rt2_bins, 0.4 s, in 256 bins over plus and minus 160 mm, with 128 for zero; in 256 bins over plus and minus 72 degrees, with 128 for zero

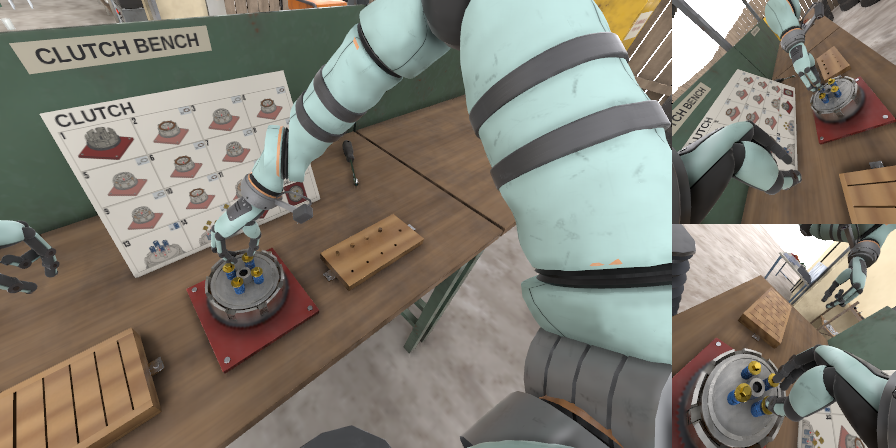R 470 -66 142, 1 1 -100, 12 99 1, 17, tips 13 24 104, 20 54 105, 6 54 105. L 477 177 221, 0 -1 -100, -61 79 -1, 5, tips 13 -27 105, 13 -52 106, 6 -37 62. Base. Head -29 41. Camera 117 -38 550, 60 -37 -71, -48 -87 5

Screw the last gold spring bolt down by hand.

0 133 122 127 127 128 204 201 128 128 128 128 128 128 128 128 128 128 127 128 128 128 128 239 128 128 128 128 128 128 128 128 128 128 128 128 128 128
